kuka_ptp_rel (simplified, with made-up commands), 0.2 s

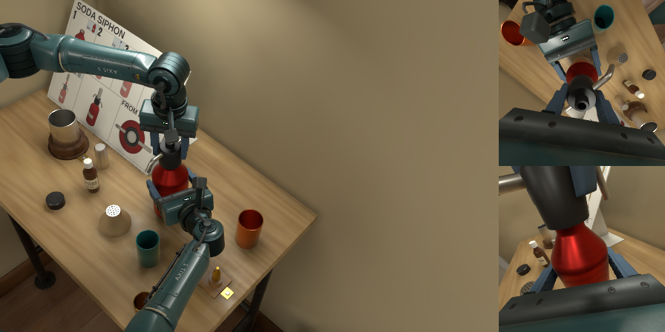R joints 49 -8 -48 42 -71 52 -87, 535 200 948, 2 97 -22, 100 -2 0, 83. L joints 88 36 -83 82 -92 96 -79, 535 196 1052, 0 0 -100, -82 57 0, 49. Torso joints 460. Base. Camera 274 -410 1792, 41 51 -76, 86 -50 13

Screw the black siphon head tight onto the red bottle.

R: PTP_REL {A1 0.01, A2 -0.02, A3 0.02, A4 -0.07, A5 0.02, A6 0.02, A7 -0.04}
R: GRIP(72.5)
L: PTP_REL {A1 -0.13, A2 0.35, A3 -0.06, A4 0.64, A5 -0.19, A6 -0.45, A7 -19.81}
L: GRIP(37.7)
